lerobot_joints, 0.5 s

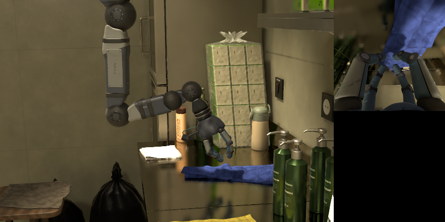R joints 83 -9 124 -3 -89 -46, 46 -342 889, 5 -43 -90, 82 -50 29, 27, tips 0 -22 146, 21 0 146, 0 22 146, -22 0 146. Torso joints 449. Base. Camera -1540 -535 1369, 95 24 -20, 24 -97 -3
{"j1.pos": 83.0, "j2.pos": -9.4, "j3.pos": 124.0, "j4.pos": -3.2, "j5.pos": -88.6, "j6.pos": -45.6, "grip.pos": 18, "thumb_x.pos": 0.0, "thumb_y.pos": -21.5, "thumb_z.pos": 146.3, "index_x.pos": 21.1, "index_y.pos": 0.3, "index_z.pos": 146.3, "middle_x.pos": 0.0, "middle_y.pos": 21.7, "middle_z.pos": 146.2, "ring_x.pos": -21.9, "ring_y.pos": 0.4, "ring_z.pos": 146.3, "t1.pos": 448.7, "forward.pos": 0.0, "left.pos": 0.0, "turn_left.pos": 0.0}

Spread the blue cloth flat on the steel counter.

{"j1.pos": 73.7, "j2.pos": -17.3, "j3.pos": 129.8, "j4.pos": 0.0, "j5.pos": -101.2, "j6.pos": -26.1, "grip.pos": 18, "thumb_x.pos": 0.0, "thumb_y.pos": -21.5, "thumb_z.pos": 146.4, "index_x.pos": 21.0, "index_y.pos": 0.3, "index_z.pos": 146.3, "middle_x.pos": 0.0, "middle_y.pos": 21.3, "middle_z.pos": 145.8, "ring_x.pos": -21.2, "ring_y.pos": 0.4, "ring_z.pos": 146.0, "t1.pos": 448.7, "forward.pos": 0.0, "left.pos": -0.1, "turn_left.pos": 0.0}
